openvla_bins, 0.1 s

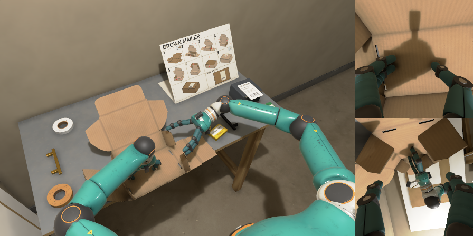R 2 81 1018, -81 59 -8, 47 55 -68, 126, tips 0 -76 145, 12 74 146, -12 73 146. L -136 214 1038, -12 51 85, 93 -24 28, 74, tips 0 45 145, 12 -45 147, -12 -47 145. Base. Camera 930, 1 -68 -74

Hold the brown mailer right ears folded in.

124 124 133 121 123 135 255 128 128 128 128 128 128 128 128 128 128 128 128 128 128 128 151 128 128 128 128 128 128 128 128 128 128 128 128
